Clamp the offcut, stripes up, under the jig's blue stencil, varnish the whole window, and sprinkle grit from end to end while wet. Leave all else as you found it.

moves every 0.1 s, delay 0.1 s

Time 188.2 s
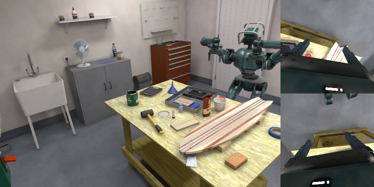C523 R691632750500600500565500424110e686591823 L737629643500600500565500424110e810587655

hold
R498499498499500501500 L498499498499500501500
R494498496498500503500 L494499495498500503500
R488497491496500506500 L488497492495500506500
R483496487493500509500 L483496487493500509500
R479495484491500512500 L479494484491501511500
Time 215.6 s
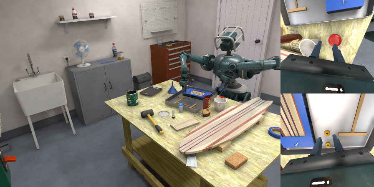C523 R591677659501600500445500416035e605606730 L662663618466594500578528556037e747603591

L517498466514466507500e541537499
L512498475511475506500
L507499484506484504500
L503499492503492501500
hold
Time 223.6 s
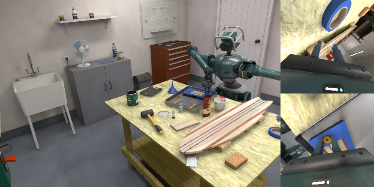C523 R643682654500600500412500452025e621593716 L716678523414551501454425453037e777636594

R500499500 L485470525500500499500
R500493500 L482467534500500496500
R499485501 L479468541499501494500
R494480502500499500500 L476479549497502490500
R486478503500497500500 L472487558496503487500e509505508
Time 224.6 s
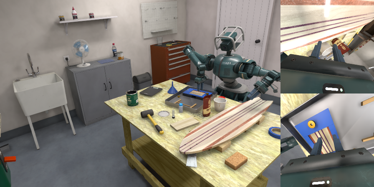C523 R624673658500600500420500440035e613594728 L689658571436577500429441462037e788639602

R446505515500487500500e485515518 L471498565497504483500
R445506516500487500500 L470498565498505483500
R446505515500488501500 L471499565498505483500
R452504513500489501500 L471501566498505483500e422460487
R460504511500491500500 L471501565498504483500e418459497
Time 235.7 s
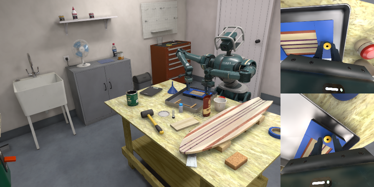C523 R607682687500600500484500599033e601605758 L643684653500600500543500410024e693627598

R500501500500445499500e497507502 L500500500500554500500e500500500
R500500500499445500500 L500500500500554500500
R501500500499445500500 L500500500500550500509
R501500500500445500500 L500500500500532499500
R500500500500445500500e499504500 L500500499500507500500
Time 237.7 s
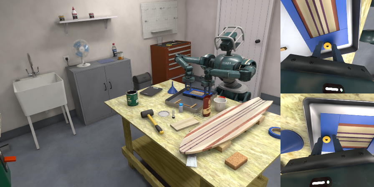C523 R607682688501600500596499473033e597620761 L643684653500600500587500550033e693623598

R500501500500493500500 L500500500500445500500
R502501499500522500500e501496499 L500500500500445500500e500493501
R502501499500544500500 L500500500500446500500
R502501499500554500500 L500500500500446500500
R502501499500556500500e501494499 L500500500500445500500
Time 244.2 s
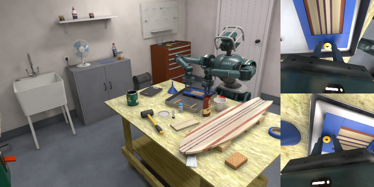C523 R607682688500600501598500482028e597620761 L643684653500600500581500559033e693623598

R502501499500521500496 L500500500500445500500
R501501499500544500500e501495500 L500500500500445500500e500493501
R501501499500554500500 L500500500500445501500
R502501499500556500500 L500500500500445501500
R502501499500557500500e501494499 L500500500500445500500
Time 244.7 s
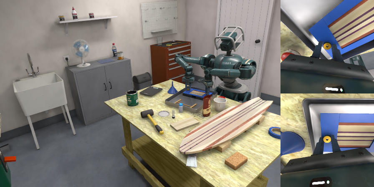C523 R606682688500600501581500441024e597619761 L643684653500600500490500599033e694620599

R502501499500557500500 L500500500500445500500
R502501499500556500500 L500500500500445500500
R502501499500556500500e501495499 L500500500500445500500
R502501498499557500500 L500500499500445500500
R502501498499556500500 L501500499500446500500e502489502
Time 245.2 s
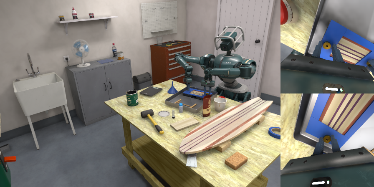C523 R606682688500600501489501401024e597616761 L643684654500600500409500541033e694617599

R502501498500555500500e502492498 L500500500500445500500
R501501498500556500500 L500500500500449500489
R501501498499556500500 L500500499500469500500
R501501498499556500500 L500501500500493500500
R501501498500557500500e502492498 L500501500500521500500
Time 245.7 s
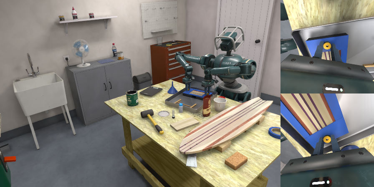C523 R606682688500600501405500469024e598613760 L643684653500600500411500454024e694613601

R501501498500556500500 L500501500500544500500
R501501498500556501500 L500501500500554500496
R501501498500556501500e503491498 L499501500500556500500
R501500498500557501500 L499501500500556500500
R501500498500556500500 L499500500500554500500
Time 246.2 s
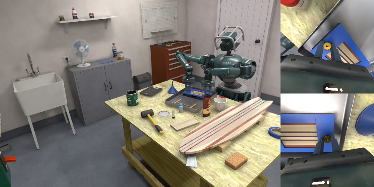C523 R606682688500600501419500559024e599609759 L643684653500600500404500528024e694616600

R500500499499556500500 L499500500500555499500
R500500499499556500500e504489497 L499500500500555500500
R500500499500556500500 L499500500500555500500
R500500499500556501500 L499500500500555500500e500503499
R500500499500556501500 L499500500500555500500
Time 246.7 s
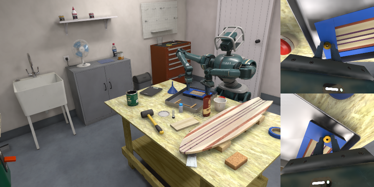C523 R607682688500600500522500598024e602603758 L643684653500600500486500599024e693621599

R500500499500555500500 L499500500501555500500
R500500499500555500500 L499500500501556500500
R500500499500550500510 L499500500500554500500
R500500500500532500509 L499500500500555500500e500501500
R500500500500508500500e502495499 L499500500500555500500
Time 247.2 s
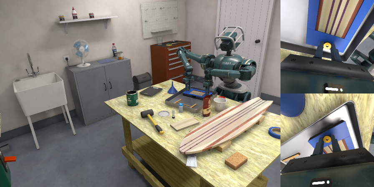C523 R607682687500600500593500537033e603600757 L643684653500600500578500562024e693623598

R500500501500479500500 L499500500500554500500
R500500500500456500500 L500500500500555499500
R500501500500446500500 L500500500500555499500
R500500500500449500500 L500500500500552500500
R500500500500469500500 L500500500500532500500
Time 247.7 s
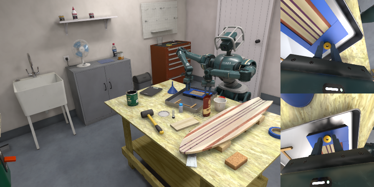C523 R607682687500600500555500583033e602603758 L643684653500600500593500464024e693626598

R500500500500488500500
R500500500500498500500
hold
R500500500500497500500 L500500500500504500500
R500500500500477500500 L500500500500524500500
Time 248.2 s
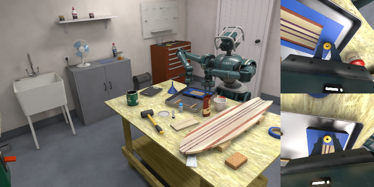C523 R607682687500600500539500592033e601604758 L643684653500600500585500448024e693626598

R500500500500456499500e498505502 L500500500500544499500
R500500500500448499500 L500500500500552499500
R500500500499445500500 L500500500500555500500
R500501500499445500500 L500500500500555500500e500501500
R500500500500446500500 L500500500500555499500
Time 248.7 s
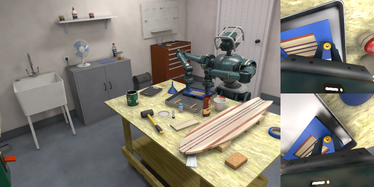C523 R607682688500600500464500593033e600607759 L643684653500600500525500403024e693628598

R500500500500444500500e498506500 L500500500500556499500
R500500500500444500500 L500500500500551500510
R500500500500445500500 L500500500500532500509
R500500500500445499500 L500500500500507500500
R500500500500445499500e499505501 L500500500500479500500
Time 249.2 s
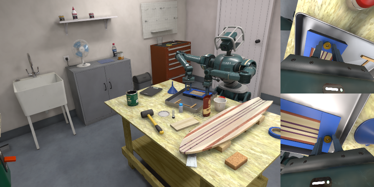C523 R607682688500600500401500516033e599611760 L643684653500600500440500420033e693629598

R500500500499446500500 L500500500500456500500
R501500499499445500500 L500500500500446500500e500493501
R500500500500445500500 L500500500500445500500
R500500500500445500500e499503500 L500500500500445500500
R500501500500445500500 L500500500500445501500
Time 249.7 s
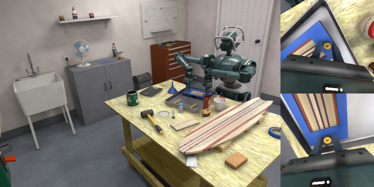C523 R607682687500600500436500423033e598615761 L643684653500600500510500401033e693627598

R500500500500445500500 L500500500500445501500
R500500500500444499500 L500500500500445500500
R500500500500444499500e499504500 L500500500500445500500
R500500500500445500500 L500500500500445500500
R500500500499446500500 L500500500500445500500
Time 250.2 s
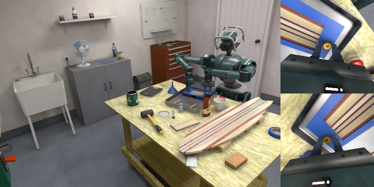C523 R607682688500600500545500411033e597618761 L643684653500600500595500469033e693625598

R500500500500445500500 L500500500500445501500
R500500500500445500500e500501499 L500500501500445501500
R500500499500449500489 L500500500500445500500e500494501
R500500500500469500500 L500500500500445500500
R500501500500493500500 L500500500500446500500
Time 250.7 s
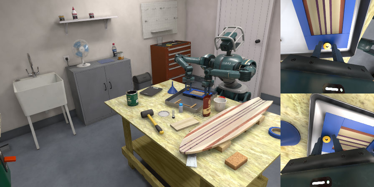C523 R607682687500600500598500482028e597620761 L643684653500600500581500559033e693623598

R502501500500521500500 L500500500500445500500
R501501500500544500500 L500499500500445501500e501493501
R502501500500555500496 L500500500500445501500
R502501500500556500500 L500500500500445500500
R502501499500555499500e501495499 L500500500500445500500
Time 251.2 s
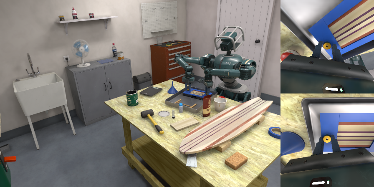C523 R606682688500600500580500440024e597619761 L643684653500600500490500599033e694621599

R502501499500555499500 L500500500500446500500
R502501499500556500500 L501500500500446500500
R502501499500556500500e501494499 L500500500500445500500e500491502
R502501499500556500500 L500500500500445500500
R502501499500557500500 L500500499500445500500
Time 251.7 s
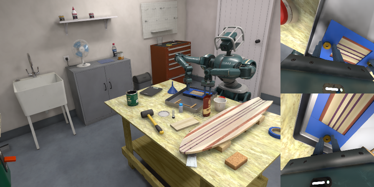C523 R606682688500600501490501401024e597616761 L643684654500600500409500541033e694618599

R502501498499556500500e502493498 L500500499500445500500
R502501498499556500500 L500500500500448500488
R502500498499556500500 L500500500500468500500
R502500498499557500500 L500501500500493500500
R501500498499557500500e502493498 L500500500500522500500
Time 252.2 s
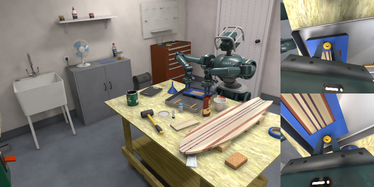C523 R606682688500600501409500459024e598613760 L643684653501600500411501454025e694615600

R501500498499555500500 L500500499500544500500
R501500498500555500500 L500500499500553500496
R501500498500556500500e502492497 L500500499500554500500e500504499
R500500498500556501500 L499500499500554500500
R500500498500556501500 L499500500500555500500
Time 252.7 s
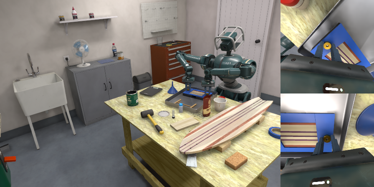C523 R607682688501600501419500559024e599610760 L643684653500600500404500527024e694617600

R500500498500556500500e503491497 L499500500500555500500
R500500499500557500500 L499500500500555500500
R499500499500556501500 L499500500500555500500
R499500499500555501500 L499500500500555500500
R499500499500556501500e505488496 L499500500500555500500e500503500
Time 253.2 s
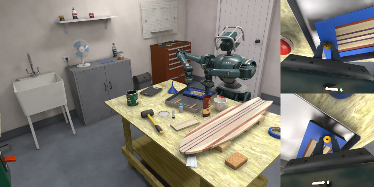C523 R607683688500600500521500598024e601605758 L644684653500600500485500599024e693621599

R499500500500556500500 L499500500500555500500
R499500500500555500500 L499500500500555500500
R499500500500551500510 L499500501500555500500
R500500500501532500509 L499500501501555500500
R500500500501507500500 L499500501501555499500e500503499
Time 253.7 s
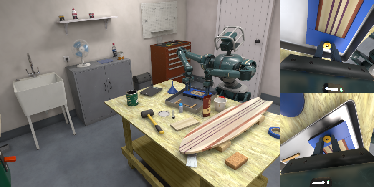C523 R607683687501600500591500542027e603601757 L644684653500600499572500570024e693623598

R500500500500478500500 L499500501500555499500
R500500501499456500500 L499500501500554500500
R500500500500447500500e497507503 L499500501501555500500
R500500500500445500500 L500500501501556500500
R500500500500445500500 L500500501500555500500
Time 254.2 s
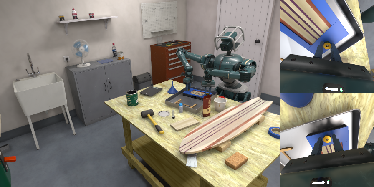C523 R607682688500600500563500577033e602603758 L643684653500600500596500473024e693626598

R500501501500445500500 L500500501500555500500e499500501
R500500500499444500500 L500500501500556499500
R501500500500445499500 L500500501500555499500
R500500500500445500500e498506501 L500500501500555499500
R500500500500445500500 L500499500500555500500
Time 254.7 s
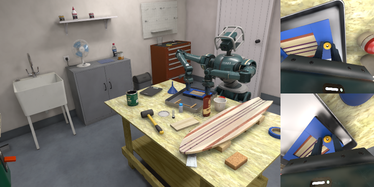C523 R607682688500600500465500594033e600608759 L643684653500600500525500403024e693627598

R500500500500445500500 L500499500500556500500
R500500500499445499500 L500499500500552500510
R500500500499445499500e499505502 L500499500500531500509
R500500500500444500500 L501500500500508499500
R500500499500445500500 L500501500500479500500e500497500
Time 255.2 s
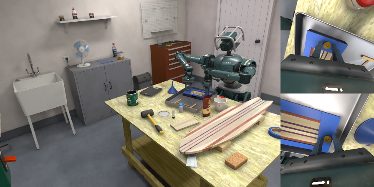C523 R607682688501600500401501516033e599612760 L643684653500600500440500420034e693629598

R500500500500449500500 L500500500500461500500
R500500500500469500500 L500500500500471500500
R501501500500489500500 L500500500500489500500
L500500500
R500500500
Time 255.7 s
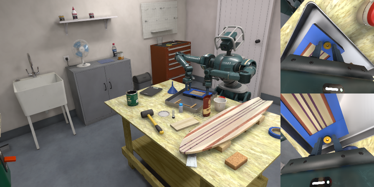C523 R607683687500600500415500448033e598614760 L643684653500600500475500403033e693628598

R500500500500497500500 L500500500500496500500
R500500500500477499500 L500500500500477500500
R500500500500456499500 L500500500500458500500
R500500500500447500500 L500500500500449500500e501495500
R500499500499445500500e500503501 L500500500500447500500
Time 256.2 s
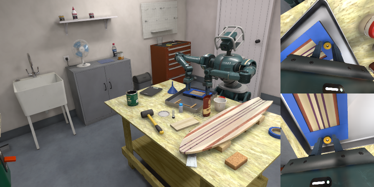C523 R607683687500600501445501416033e597616760 L643684653500600500519500402033e693627598

R500500500499445500500 L500500500500447500500
R500500500500446500500 L500500500500447500500
R500501500500446500500 L500500500500447501500
R500500500500445500500e499504501 L500500500500446501500
R500500500500445500500 L500500500500446500500
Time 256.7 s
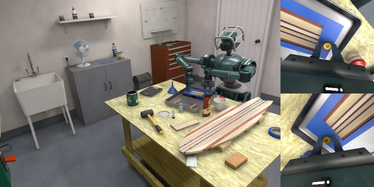C523 R607683687500600500535500406033e597619761 L643684653500600500589500454033e693626598

R500500500500444500500 L500500500500446500500
R500500500500445500500e500502500 L500500500500446500500e500494501
R500500500500449500484 L500500500500446500500
R500500500500469500500 L500500500500447500500
R500501500500493499500 L500500500500447500500
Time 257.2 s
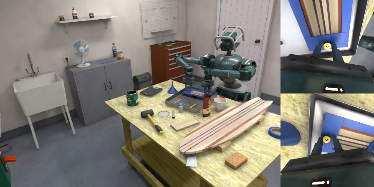C523 R607682688500600500598500482028e597620761 L643684653500600500585500553033e693624598

R501501499500521499500 L500500500500447500500
R501501499500543500500 L500500500500447501500e500492502
R501501499500553500500 L500500500500446501500
R502501499500554500490e501494499 L500500500500447500500
R502501499500555500500 L500500500500446500500
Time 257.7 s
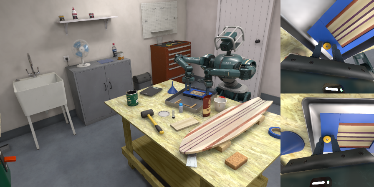C523 R606683688500600500575500434024e597619761 L643684653500600500490500599033e694620599

R502501499500555500500 L500500500500446500500
R502501499500556500500e501494499 L501500500500446500500
R502501499500554500500 L500500499500447500500
R502501499500554500500 L500500500500447500500
R502501499500555500500e501495499 L500500500500446500500
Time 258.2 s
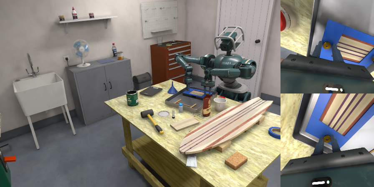C523 R606683688500600500493500400024e597617761 L643684653500600500415500553033e694618599

R502500499500555500500 L500500500500446500500
R502500498500555500500e502492497 L500500499500450500484
R502500498500555500500 L500500500500469500500e500493502
R501500498500555500500 L500500500500493500500
R501500498499555500500 L500500499500521500500
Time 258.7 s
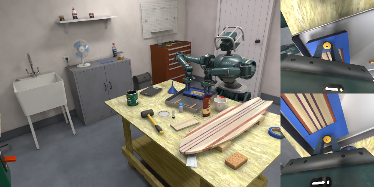C523 R606683688500600501411500454024e598614760 L643684654501600500405501468024e694615600

R501500498499556500500 L500500499500543500500
R501500498500555500500e502493498 L500500499500552500500
R501500498500555500500 L499500499500554500490
R500500498500554501500 L499500500500553500500
R500500498500555501500e503491497 L499500500500554500500
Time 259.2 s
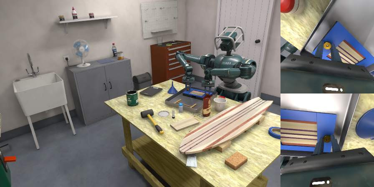C523 R606683688501600501415500552024e599611760 L644684653500600500408500539024e694618599

R500500499500555501500 L499500500500554500500
R500500499500556501500 L499500500500554500500e499503500
R500500499500555501500 L499500500500553500500
R500500499500555501500e504489496 L499500500500554500500
R500500499500553500500 L498500500500554500500
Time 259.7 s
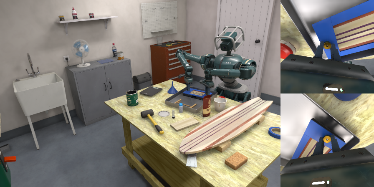C523 R607683688500600500501500600024e600607759 L644684653500600500486500599023e694621599

R500500499500554500500 L498500501500555500500
R500500500501554500500 L498500501500554500500
R500500500500551500500e505489495 L499500501500554500500e499502500
R499500500500532500500 L499500501500553500500
L499500501500550500500
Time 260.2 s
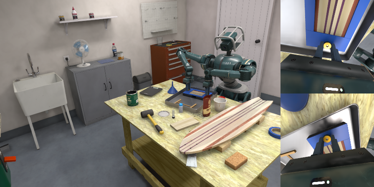C523 R607683687500600500584500554024e603601757 L643684653500600500577500564024e693623598

L500500501500532500500
L500500500
L500500500500503500500
hold
R500500501500501500510
